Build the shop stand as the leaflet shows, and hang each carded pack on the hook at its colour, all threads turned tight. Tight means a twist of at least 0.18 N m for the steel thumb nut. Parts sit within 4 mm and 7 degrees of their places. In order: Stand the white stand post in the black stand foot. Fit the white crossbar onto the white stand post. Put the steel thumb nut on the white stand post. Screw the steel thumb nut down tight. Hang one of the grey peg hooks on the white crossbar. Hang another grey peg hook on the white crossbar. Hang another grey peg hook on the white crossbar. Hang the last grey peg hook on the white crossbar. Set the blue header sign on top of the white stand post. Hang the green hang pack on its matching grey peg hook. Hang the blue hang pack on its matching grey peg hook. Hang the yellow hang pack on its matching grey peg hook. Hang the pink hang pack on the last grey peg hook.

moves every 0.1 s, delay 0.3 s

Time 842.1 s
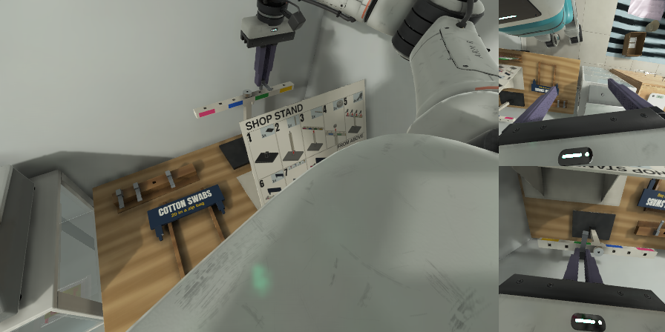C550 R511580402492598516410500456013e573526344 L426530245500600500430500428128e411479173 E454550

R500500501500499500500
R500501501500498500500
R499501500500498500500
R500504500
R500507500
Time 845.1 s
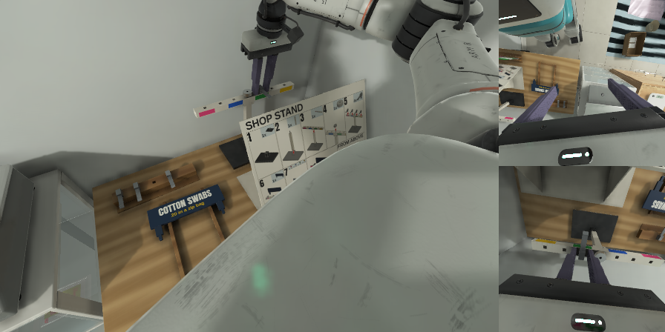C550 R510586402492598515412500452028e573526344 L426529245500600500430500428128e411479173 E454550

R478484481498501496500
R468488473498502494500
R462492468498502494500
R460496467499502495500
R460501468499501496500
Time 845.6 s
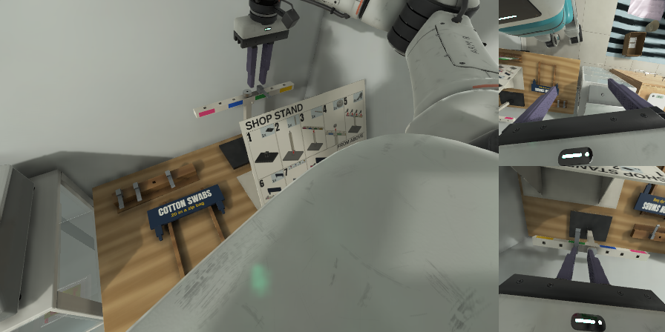C550 R503577396496599514412503453035e566522345 L426529245500600500430500428128e411479173 E454550

R459504469e468493502
R457508469499500499500e466495501
R457510469e465499500
R457513470e466500498
R457515472
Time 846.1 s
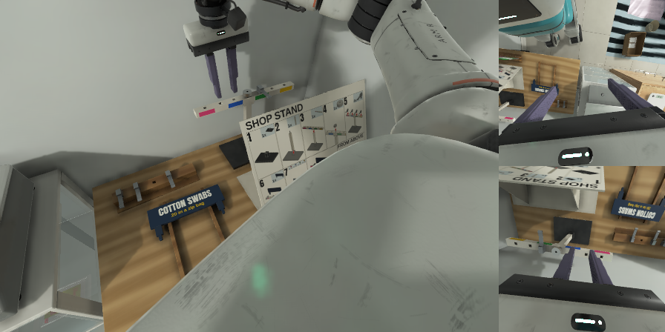C550 R481577379504599512411509455036e548519347 L426530245500600500430500428128e411479173 E454550

R458518473500499502500
R458521474500499503500
R458523476501499503500
R458525477501499504500
R459527477501498505500
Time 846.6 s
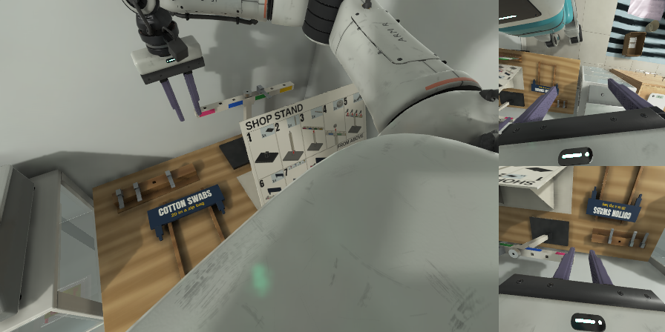C550 R458585363503599512411508454036e529521345 L426530245500600500430500428128e411479173 E454550

R460529479501498505500
R461531481501498505500
R462533482502498505500
R464535483
R466537485501499502500
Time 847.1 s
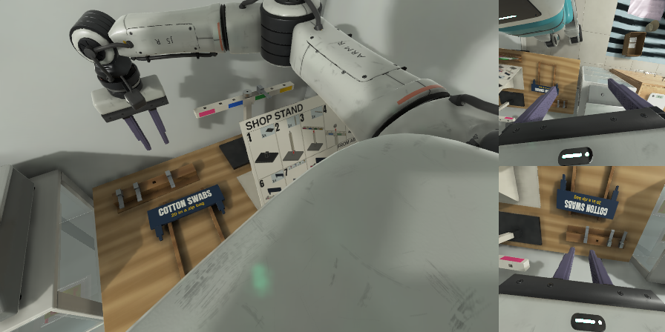C550 R436600350496599514412503452036e512529339 L426530245500600500430500428128e411479173 E454550

R471535489
R478530492
R486522495500500501500
R492514498
R496506500
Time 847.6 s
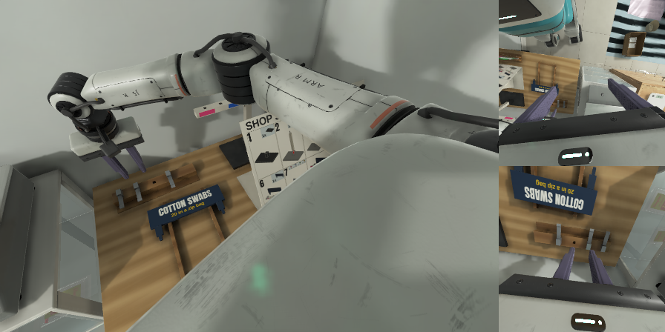C550 R418619342492599515413501451036e496540328 L426530245500600500430500428128e411479173 E454550

hold
hold
hold
hold
hold
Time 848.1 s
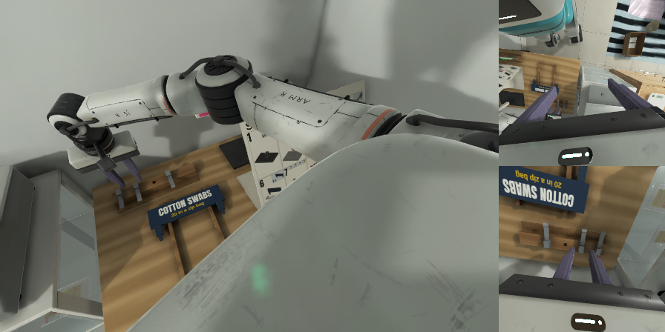C550 R415624341491598515413500451036e494542326 L426530245500600500430500428128e411479173 E454550

hold
R500506502
R499513503
R498519503
R498520504
R499519503
R499515502
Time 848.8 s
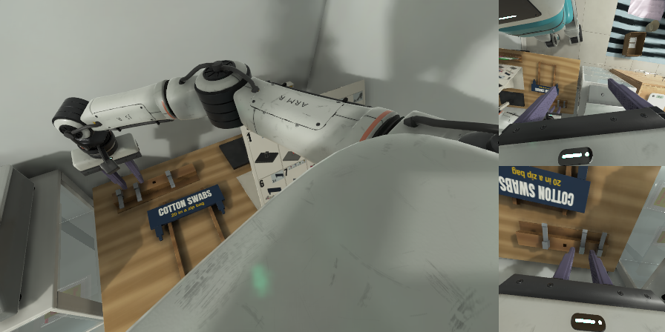C550 R414629342491599515413500451036e493545324 L426530245500600500430500428128e411479173 E454550

R500508502
R499502501
hold
R500500499500500500464
hold
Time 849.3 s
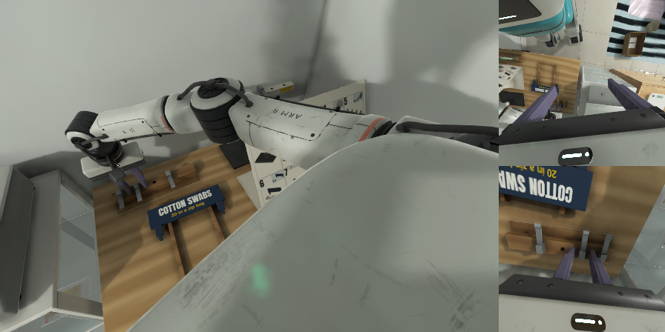C550 R414635343491598515413500451036e491549322 L426530245500600500430500428128e411479173 E454550

hold
hold
hold
hold
hold
